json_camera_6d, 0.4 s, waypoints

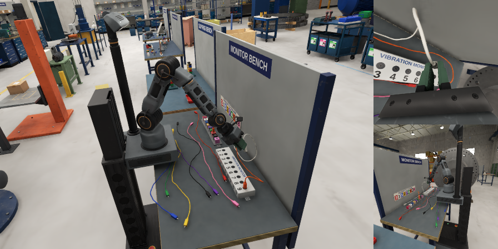R 277 108 1145, 70 69 21, 51 -28 -81, 13. Base. Camera 853, -8 -87 -49
{"arm": {"position": [0.277, 0.108, 1.145], "rotation": [0.500, -0.672, 0.546, 0.514, -0.278, -0.812], "gripper": 0.013}, "base": [0.000, 0.000, 0.000]}

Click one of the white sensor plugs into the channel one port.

{"arm": {"position": [0.241, 0.092, 1.249], "rotation": [0.549, -0.821, 0.155, 0.384, 0.083, -0.920], "gripper": 0.000}, "base": [0.000, 0.000, 0.000]}
